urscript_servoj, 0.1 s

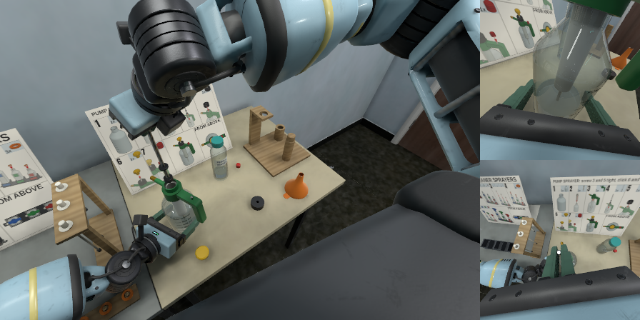R joints 133 25 -98 115 -106 65 68, 494 0 1142, 56 30 -77, 49 -87 1, 6. L joints 80 31 -112 96 -47 -27 -62, 494 3 804, 59 -72 -36, -77 -63 1, 91. Torso joints 466. Base. Head -24 47. Camera 147 -32 1383, 62 -28 -74, -41 -91 0
servoj([2.3172, 0.4398, -1.7181, 1.9993, -1.8549, 1.1294, 1.1854]) # right
rq_move(241) # right
servoj([1.4036, 0.5398, -1.9629, 1.6731, -0.8225, -0.4780, -1.0879]) # left
rq_move(44) # left
set_torso([0.466])
set_base([0.000, 0.000, 0.0000])
set_head([-0.4219, 0.8285])

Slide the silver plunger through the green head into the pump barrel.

rq_move(254) # right
servoj([1.4042, 0.5396, -1.9635, 1.6734, -0.8212, -0.4781, -1.0885]) # left
rq_move(59) # left
set_head([-0.4206, 0.8287])
